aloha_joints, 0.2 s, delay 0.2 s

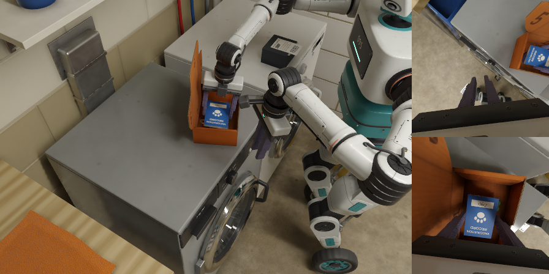R joints 95 2 -106 63 -84 75 -28, 558 9 44, 12 0 -99, -99 3 -12, 84. L joints 109 61 -97 117 -84 90 -104, 427 269 161, 14 0 -99, 34 -94 5, 23. Torso joints 363. Base. Camera 513 921 962, 6 -65 -75, -100 -8 -1
[1.899, 1.073, -1.688, 2.047, -1.469, 1.576, -1.818, 0.18, 1.659, 0.034, -1.854, 1.101, -1.471, 1.308, -0.486, 0.66, 0.363, 0.000, 0.000, 0.000]

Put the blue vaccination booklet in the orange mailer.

[1.898, 1.073, -1.688, 2.047, -1.469, 1.576, -1.818, 0.18, 1.653, 0.034, -1.857, 1.100, -1.475, 1.303, -0.484, 0.78, 0.363, 0.000, 0.000, 0.000]
